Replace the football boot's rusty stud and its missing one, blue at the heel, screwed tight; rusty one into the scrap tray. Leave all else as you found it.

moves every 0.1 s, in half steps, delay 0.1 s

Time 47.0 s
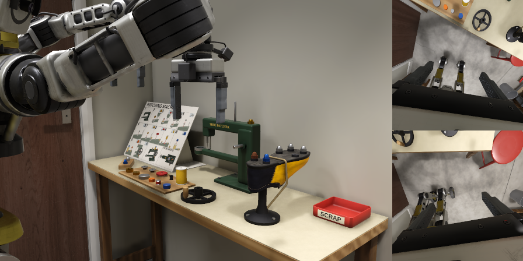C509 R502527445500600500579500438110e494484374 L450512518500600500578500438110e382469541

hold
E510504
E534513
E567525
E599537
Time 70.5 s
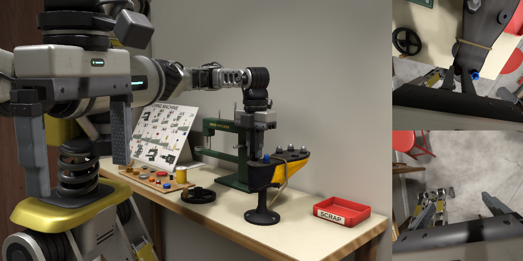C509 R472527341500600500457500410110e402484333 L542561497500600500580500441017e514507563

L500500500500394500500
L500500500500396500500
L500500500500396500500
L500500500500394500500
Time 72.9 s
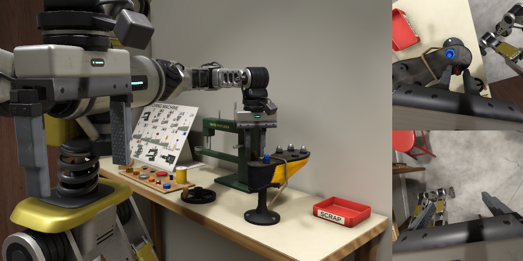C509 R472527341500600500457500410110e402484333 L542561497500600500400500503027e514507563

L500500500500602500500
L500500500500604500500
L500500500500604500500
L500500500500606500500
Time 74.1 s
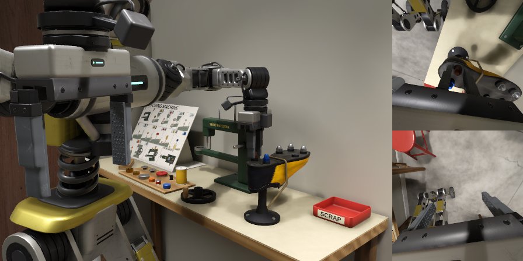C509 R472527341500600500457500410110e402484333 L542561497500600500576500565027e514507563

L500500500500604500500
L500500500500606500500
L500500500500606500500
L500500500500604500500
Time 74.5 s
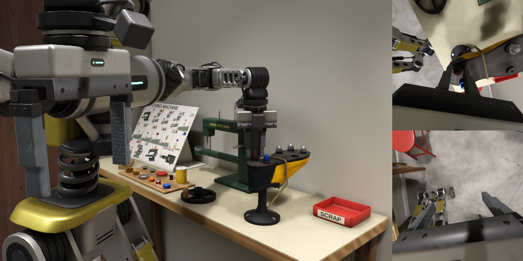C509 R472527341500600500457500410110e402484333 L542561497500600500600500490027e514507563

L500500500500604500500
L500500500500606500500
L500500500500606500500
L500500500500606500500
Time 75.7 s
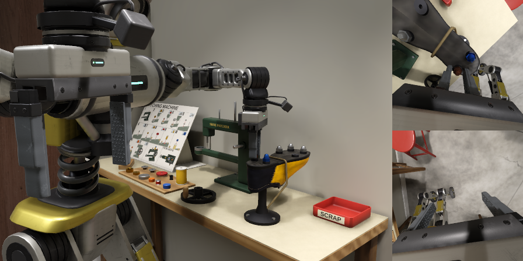C509 R472527341500600500457500410110e402484333 L542561497500600500460500408027e514507563

hold
hold
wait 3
L500500500500456500500
L500500500500410500500
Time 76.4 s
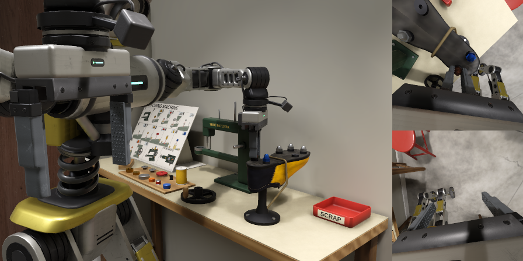C509 R472527341500600500457500410110e402484333 L542561497500600500465500406017e514507563

L500500500500396500500
L500500500500396500500
L500500500500394500500
L500500500500394500500
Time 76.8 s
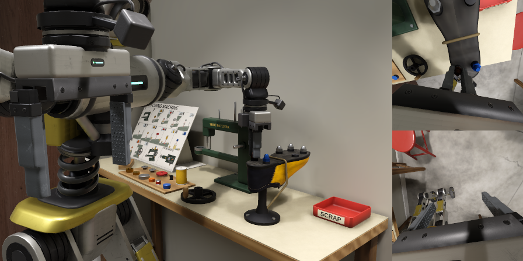C509 R472527341500600500457500410110e402484333 L542561497500600500542500409017e514507563

L500500500500396500500
L500500500500396500500
L500500500500394500500
L500500500500394500500
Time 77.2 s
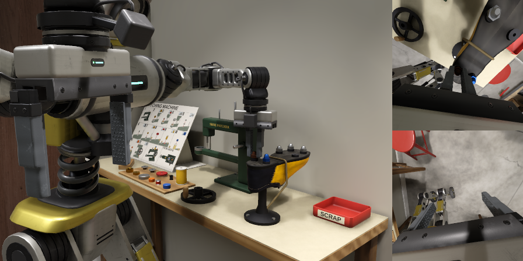C509 R472527341500600500457500410110e402484333 L542561497500600500594500467017e514507563

L500500500500394500500
L500500500500394500500
L500500500500396500500
L500500500500396500500
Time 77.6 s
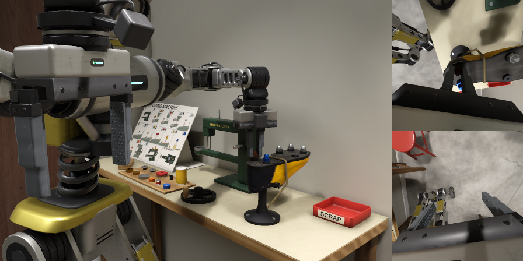C509 R472527341500600500457500410110e402484333 L542561497500600500593500536017e514507563

L500500500500394500500
L500500500500394500500
L500500500500396500500
L500500500500396500500
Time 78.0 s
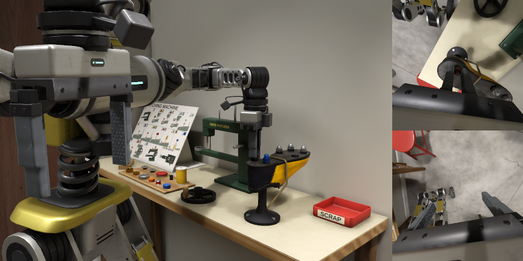C509 R472527341500600500457500410110e402484333 L542561497500600500529500596017e514507563

L500500500500394500500
L500500500500394500500
L500500500500394500500
L500500500500394500500
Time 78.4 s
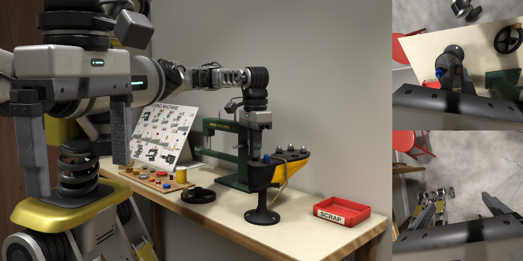C509 R472527341500600500457500410110e402484333 L542561497500600500451500587017e514507563

L500500500500396500500
L500500500500396500500
L500500500498394501500
L500500500498402501510
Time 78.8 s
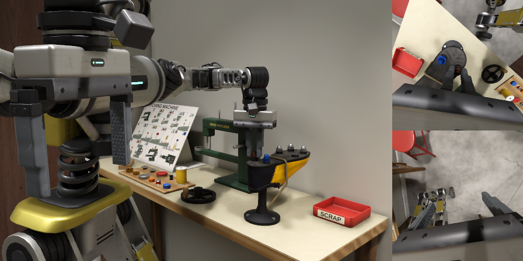C509 R472527341500600500457500410110e402484333 L542561497500600500403500526017e514507563

L500500500500440500500
L500500500500480500500
L500500500500496500500
L500500500500506500500
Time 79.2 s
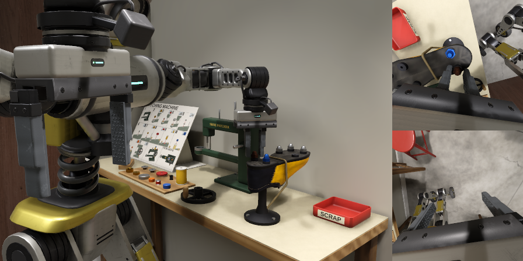C509 R472527341500600500457500410110e402484333 L542561497500600500401500488027e514507563

L500500500500544500500
L500500500500580500500
L500500500500596500500
L500500500500600500500
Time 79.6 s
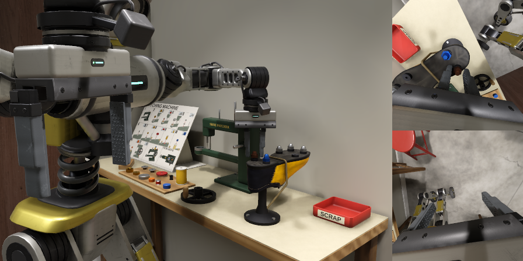C509 R472527341500600500457500410110e402484333 L542561497500600500404500529027e514507563

L500500500500600500500
L500500500500600500500
L500500500500600500500
L500500500500598500500
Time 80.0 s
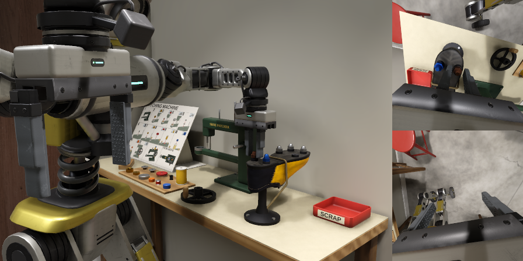C509 R472527341500600500457500410110e402484333 L542561497500600500451500587027e514507563

L500500500500598500500
L500500500500600500500
L500500500500600500500
L500500500500600500500
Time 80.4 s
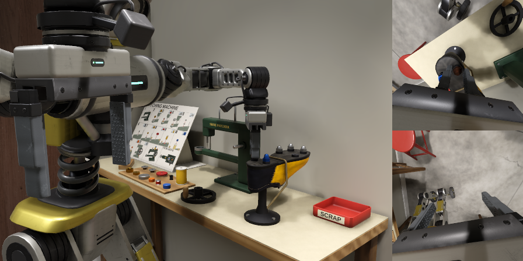C509 R472527341500600500457500410110e402484333 L542561497500600500525500597027e514507563

L500500500500600500500
L500500500500598500500
L500500500500598500500
L500500500500600500500
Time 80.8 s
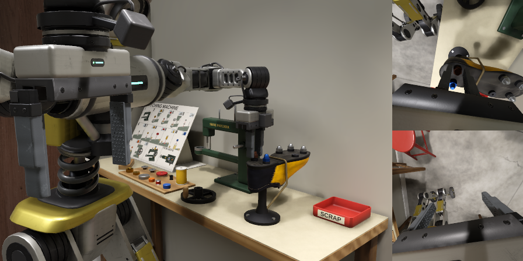C509 R472527341500600500457500410110e402484333 L542561497500600500585500553027e514508563

L500500500500600500500
L500500500500600500500
L500500500500600500500
L500500500500598500500
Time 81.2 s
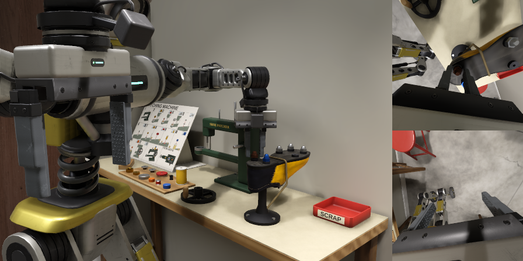C509 R472527341500600500457500410110e402484333 L542561497500600500598500480027e514508563

L500500500500598500500
L500500500500592500500
L500500500500558500500
hold
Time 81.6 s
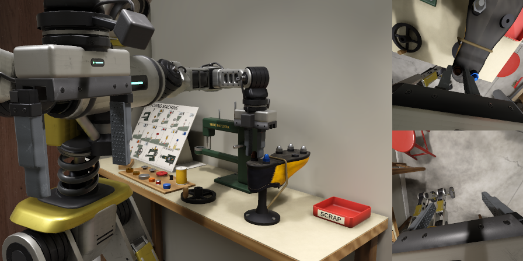C509 R472527341500600500457500410110e402484333 L542561497500600500566500425027e514508563

hold
L500500500500500500473
hold
hold
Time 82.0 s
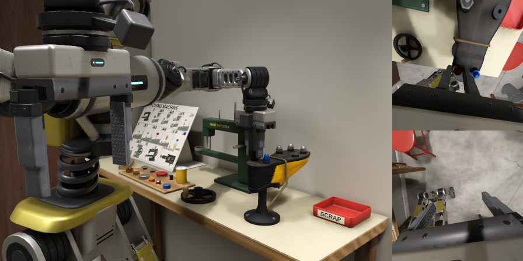C509 R472527341500600500457500410110e402484333 L542561497500600500559500420017e514508563

hold
hold
hold
L500500500500454500500
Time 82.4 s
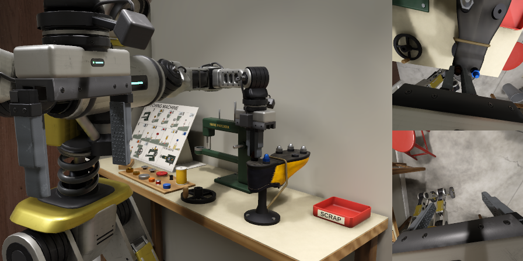C509 R472527341500600500457500410110e402484333 L542561497500600500560500420017e514508563

L500500500500410500500
L500500500500396500500
L500500500500396500500
L500500500500394500500
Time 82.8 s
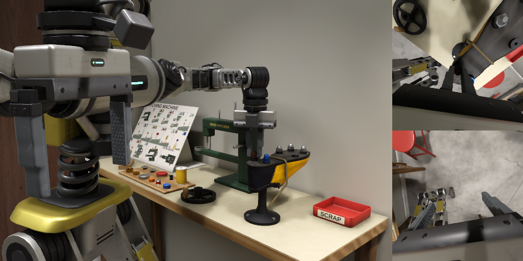C509 R472527341500600500457500410110e402484333 L542561497500600500598500481017e514508563

L500500500500394500500
L500500500500394500500
L500500500500394500500
L500500500499394498500
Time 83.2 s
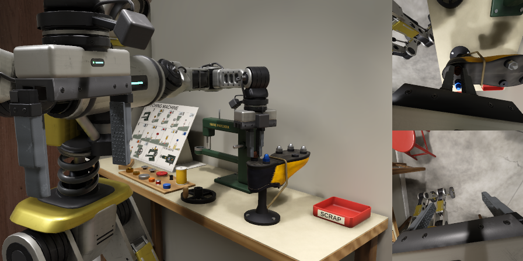C509 R472527341500600500457500410110e402484333 L542561497500600500582500558017e514508563

L500500500499394498500
L500500500500394500500
L500500500500394500500
L500500500500394500500
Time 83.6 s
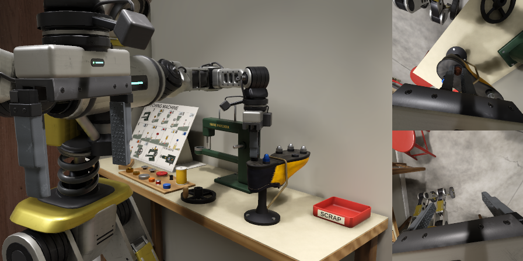C509 R472527341500600500457500410110e402484333 L542561497500600500524500597017e514507563

L500500500500394500500
L500500500500396500500
L500500500500396500500
L500500500500394500500
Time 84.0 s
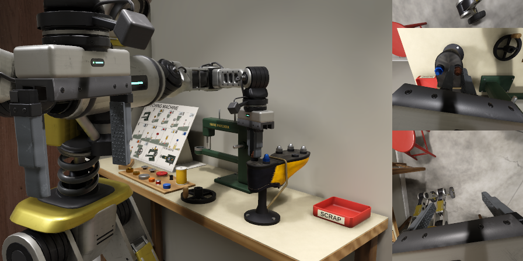C509 R472527341500600500457500410110e402484333 L542561497500600500439500579017e514507563

L500500500500394500500
L500500500500394500500
L500500500500402500500
L500496500500438500500
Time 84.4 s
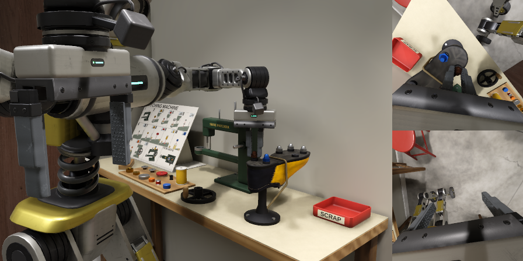C509 R472527341500600500457500410110e402484333 L542561497500600500401500512017e514508563

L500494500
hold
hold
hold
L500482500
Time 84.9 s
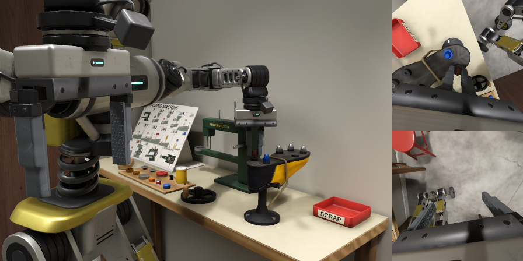C509 R472527341500600500457500410110e402484333 L542560497500600500400500503017e514508563

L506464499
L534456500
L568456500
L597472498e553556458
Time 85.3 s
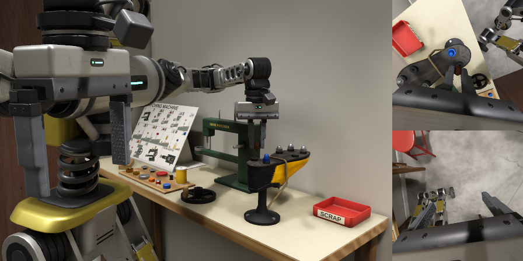C509 R472527341500600500457500410110e401484333 L547552497500600500400500503018e519514560

L613492499500502500500e554530453
L619500498e553512451
L622502499501502497500e553502447
L622506499501502497500e550492446
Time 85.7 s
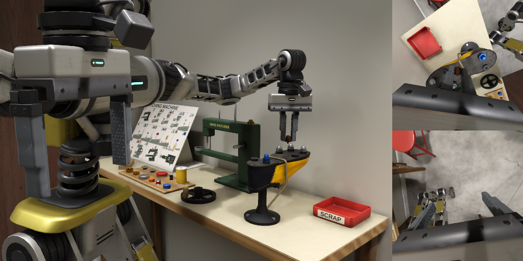C509 R472527341500600500457500410110e401484333 L572550496499600499400499504017e532519548

L618512500501502497500e549490442
L606538500501502497500
L592568498501502497500
L568594500501502497500
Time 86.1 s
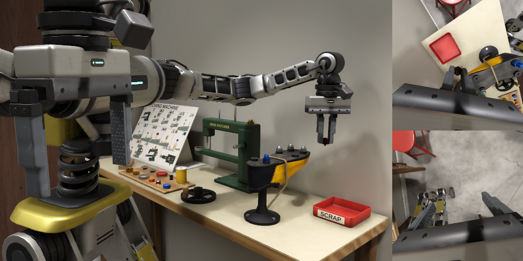C509 R472527341500600500457500410110e401484333 L596555496499600500400499506017e541519535

L544604502
L529594503
L517576502501502497500
L508554502
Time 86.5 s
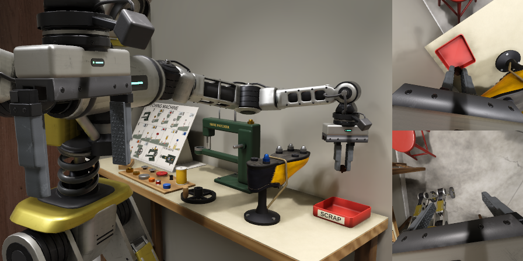C509 R472527341500600500457500410110e401484333 L605576496499600500400499507017e542525530

L503532501
L500514500
hold
hold
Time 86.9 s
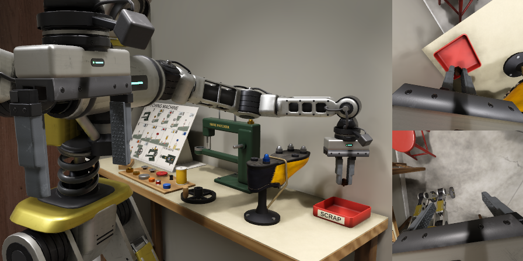C509 R472527341500600500457500410110e402484333 L606582496500600500400500507017e542527529

L500516500
L500532500
L500550500
L500564500
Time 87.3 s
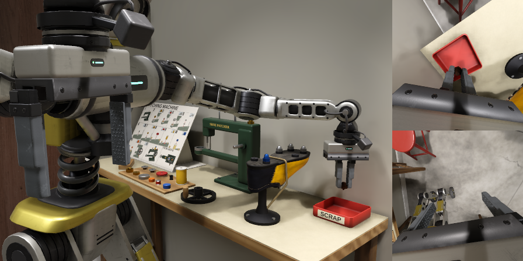C509 R472527341500600500457500410110e402484333 L606586496500600500400500507017e542529529

L500566500
L500560500
L500546500
L500530500
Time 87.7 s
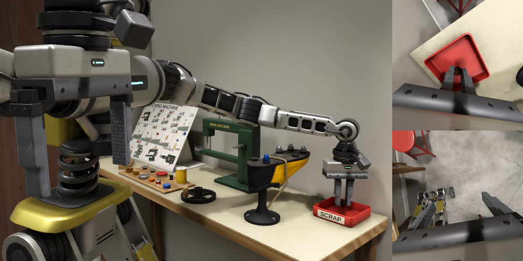C509 R472527341500600500457500410110e401484333 L606600496500600500400500507017e541534525

L500514500
hold
hold
L500500500500500500515
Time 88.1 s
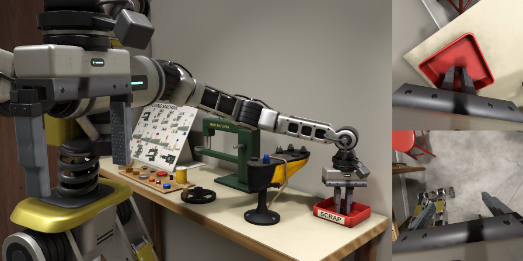C509 R472527341500600500457500410110e402484333 L606603496500600500400500507017e541535525

hold
hold
hold
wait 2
L500484500
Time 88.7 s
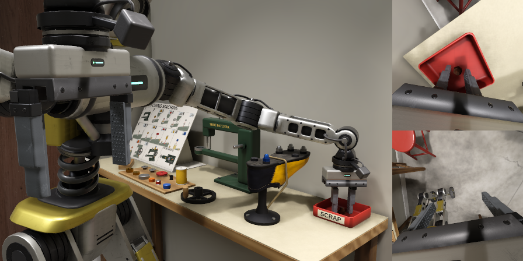C509 R472527341500600500457500410110e402484333 L606603496500600500400500507032e541535525

L500464500
L500436500
L498410501
L495394503498508501500
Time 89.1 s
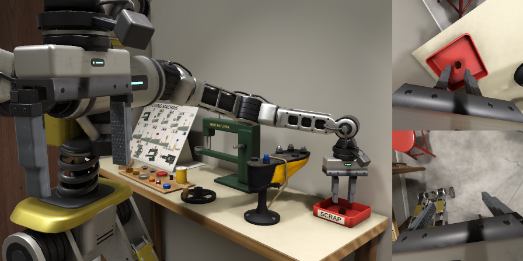C509 R472527341500600500457500410110e402484333 L606590496500600500400500507032e541530529

L491390505498518501500
L484390508500530500500
L479392511501542502500
L468396517501548502500
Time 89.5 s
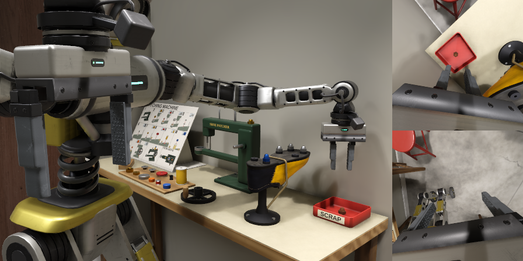C509 R472527341500600500457500410110e402484333 L602565498500600500404500529032e541521534

L456402524500550500500
L441416534500550500500
L428430539500550500500
L417442544501550502500
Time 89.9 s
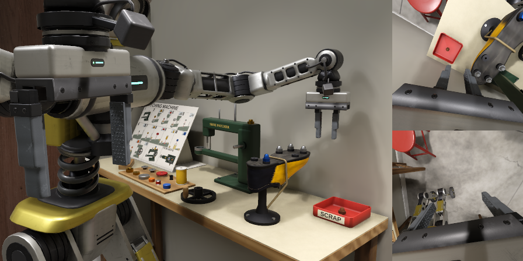C509 R472527341500600500457500410110e402484333 L590546504501600500423501563032e535514546

L410452548501548502500
L408458549499548503500
L408458549499548503500
L408456549498546501500
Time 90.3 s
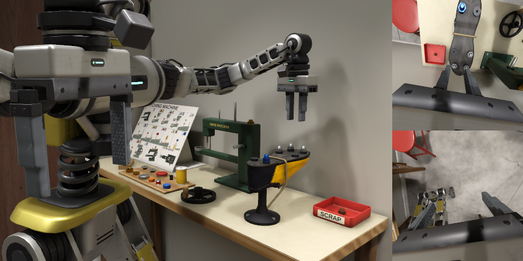C509 R472527341500600500457500410110e402484333 L572537514501600500447500585032e524509557

L408458549498546501500
L411460545501544502500
L418460542501542502500
L431468537499536503500e419468523
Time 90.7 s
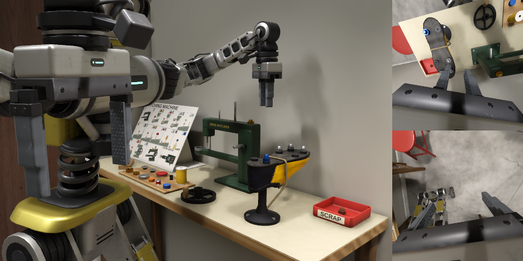C509 R472527341500600500457500410110e402484333 L550526525501600500483500599032e500499569

L446474531498528501500e428466514
L463482520498518501500e448470505
L478490510500512500500e471484502
L491496505e487492500
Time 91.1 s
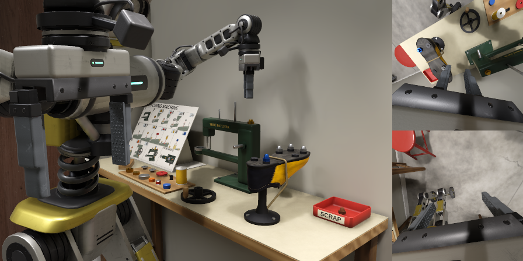C509 R472527341500600500457500410110e402484333 L541522530500600500499500600032e489494571

hold
hold
hold
B500500503
B499500512
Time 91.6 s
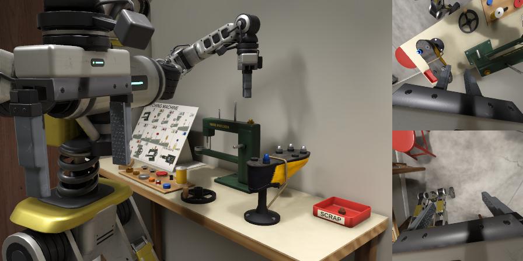C509 R472527341500600500457500410110e401484333 L541522530501600500500500600032e487493571

B498500524
R501500502 L499500503 B498500536
B497500547
B496500556
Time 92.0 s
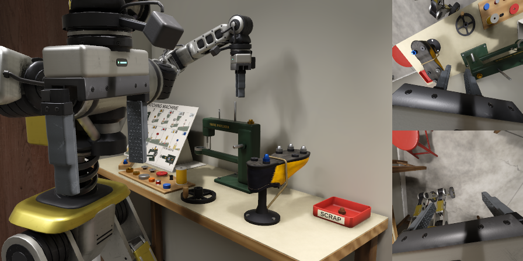C509 R481527345500600500465500406110e414484330 L533522539500600500491500600032e473493576

L498500501 B496500564
B496499570
R502500499 B495499573
R502500500 B495500574
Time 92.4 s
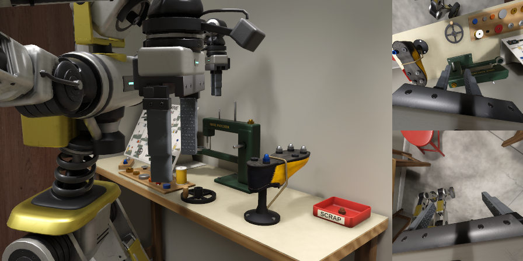C509 R501527356500600500485500401110e439483327 L512522556500600500471500596032e445493580

L498500500 B495500574
B496500571
B496500565
B496500558
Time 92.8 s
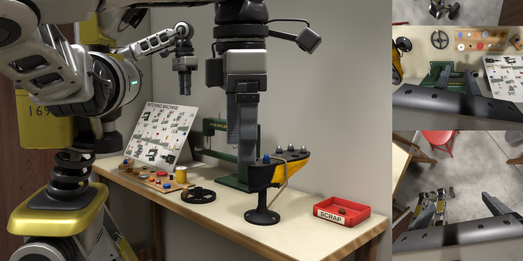C509 R520527372500600500508500400110e465483331 L485522570501600500450500587032e415493578

B497500549
B497500539
L502500500 B498500527
R498500498 L502500500 B499500515
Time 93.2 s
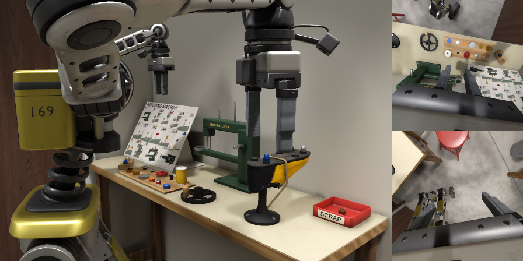C509 R529527384500600500522500402110e479483335 L467522576501600500439500579032e398493574

R498500498 L504500499
hold
hold
hold
